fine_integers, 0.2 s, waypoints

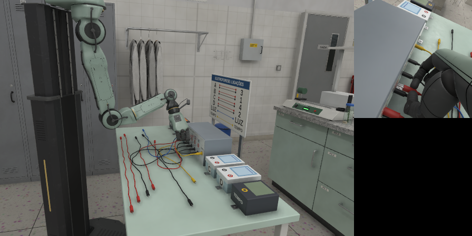R 496 210 74, 15 26 -95, 42 -89 -18, 0, tips 23 43 129, 26 66 131, 8 54 75, -13 52 67. Base. Camera 680 -1023 528, -18 95 -25, 98 20 3
49552,21025,7380,-28379,-5988,-3045,0,2271,4259,12876,2586,6608,13095,828,5439,7520,-1340,5213,6746,0,0,0

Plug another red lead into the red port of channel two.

49923,21192,7372,-28369,-5992,-3067,33,2359,4997,12542,2668,5889,12670,826,5441,7511,-1340,5210,6755,2,-2,1
